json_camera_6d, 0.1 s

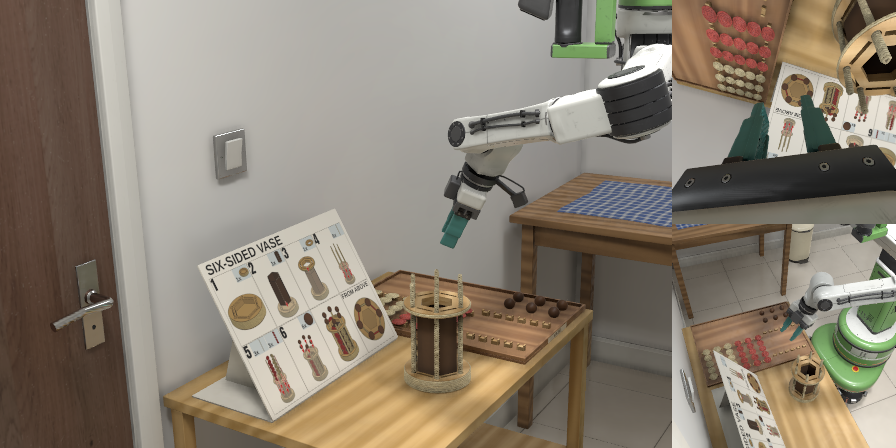R 221 20 1773, -33 80 51, -16 48 -86, 38. Base. Camera 774, -3 -96 -28
{"arm": {"position": [0.221, 0.020, 1.773], "rotation": [0.930, 0.366, 0.028, -0.163, 0.479, -0.863], "gripper": 0.038}, "base": [0.000, 0.000, 0.000]}

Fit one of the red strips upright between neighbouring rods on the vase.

{"arm": {"position": [0.222, 0.020, 1.803], "rotation": [0.954, 0.260, 0.148, 0.005, 0.481, -0.877], "gripper": 0.038}, "base": [0.000, 0.000, 0.000]}
